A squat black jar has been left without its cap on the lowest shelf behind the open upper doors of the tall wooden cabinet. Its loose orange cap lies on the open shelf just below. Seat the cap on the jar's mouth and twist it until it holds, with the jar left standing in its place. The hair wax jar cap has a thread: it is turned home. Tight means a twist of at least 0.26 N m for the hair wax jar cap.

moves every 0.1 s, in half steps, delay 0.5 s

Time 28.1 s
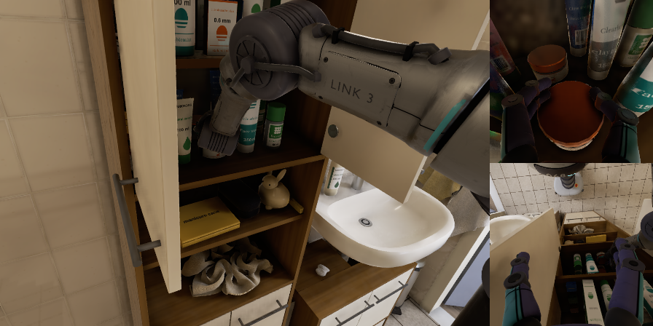C529 R563473355499600500413499451083t500450596i508549597m492549597e608460340 L487565406494536593599513502039t500525596i508475597m492474597e508510332

L500514497
L500502497
L500490497496500498500t500506501
L499486498499490498500
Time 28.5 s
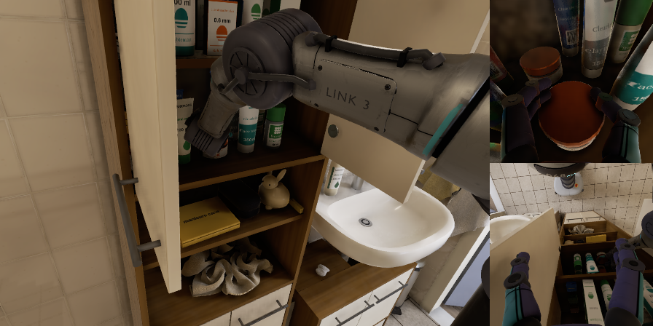C529 R563473355499600500413499451083t500450596i508549597m492549597e608460340 L487565406500536593599513495039t500525595i508475597m492474597e507511331

L500490500499478498500t500499500m500499500
L502496499499464498500t500497499m500498500e521476517
L502498499500456500500t500496499
L500500500500452500500
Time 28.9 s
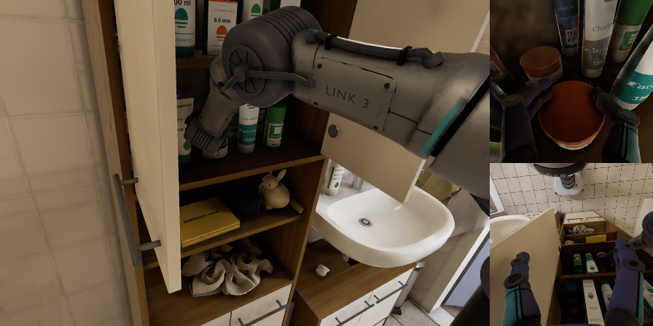C529 R563473355499600500413499451083t500450596i508549597m492549597e608460340 L487564406500537593599512495041t500528596i508475597m492476597e507510331

L498500501500450500500
L499500498500448500500
L498498497500448500500
L498500497500448500500
